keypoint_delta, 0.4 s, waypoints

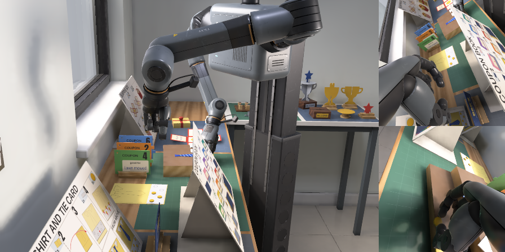R 101 691 1636, 0 100 2, -47 1 -88, 4, tips 17 29 107, 25 56 109, 6 44 72, -13 40 64. L -69 384 1016, 5 98 -20, 22 -21 -95, 10, tips 17 -28 107, 26 -65 109, 6 -44 74, -13 -40 67. Base. Camera 717, 0 32 95, 100 -1 0

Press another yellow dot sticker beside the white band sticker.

R479475465499500495503500503t501502498i500495499m500500495r500500496 L500500500502499494500501502t501500500i500500500m500500500r500500500 B500500500
